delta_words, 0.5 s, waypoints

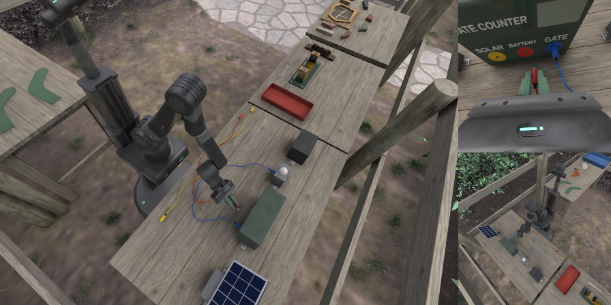R 79 1019 304, 58 68 -45, -62 0 -79, 12. Base. Camera 1087, 5 86 50, 100 -5 0

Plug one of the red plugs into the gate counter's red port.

R right 37 down 10 near 8 ccw 4 close 12
